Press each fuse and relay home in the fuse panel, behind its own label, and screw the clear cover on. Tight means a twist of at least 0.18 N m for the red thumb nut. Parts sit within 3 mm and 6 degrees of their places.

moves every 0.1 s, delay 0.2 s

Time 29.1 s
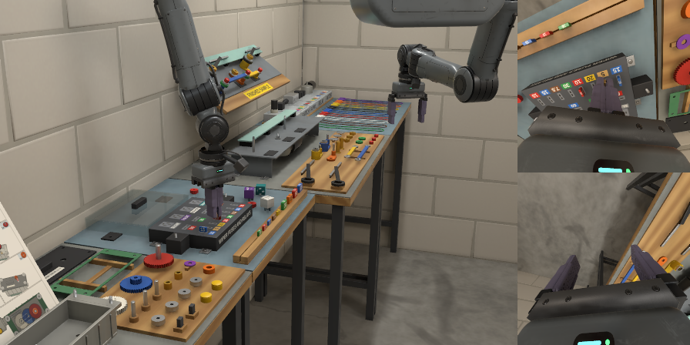C517 R620615758500600500402500480094e644570671 L469639606500600500431500428004e447497603

L501510500500486500500
L500503500500496500500
hold
hold
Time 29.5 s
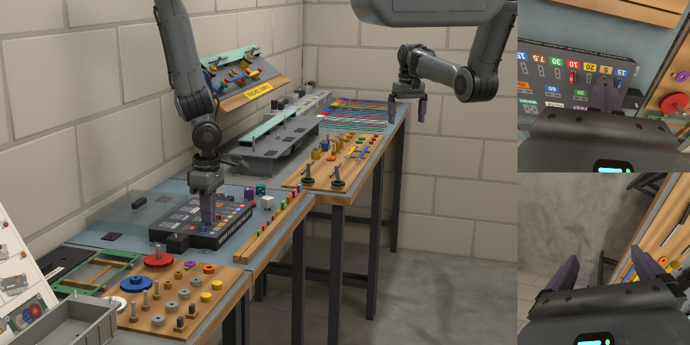C517 R620615758500600500402500480094e644570671 L467644607500600500466500406004e447500604

hold
L500502500
L500504500
L501506500
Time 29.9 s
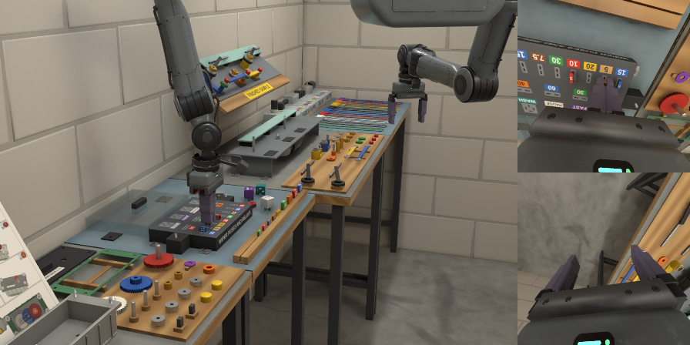C517 R620615758500600500402500480094e644570671 L467644607500600500467500406004e447500604

L500508500
L500512500
L500515500
L500515500
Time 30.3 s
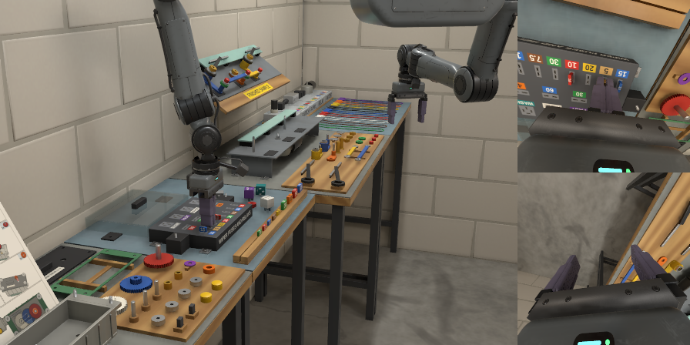C517 R620615758500600500402500480094e644570671 L467646607501600500467500406004e447502604

hold
hold
hold
L500505500
L500500500
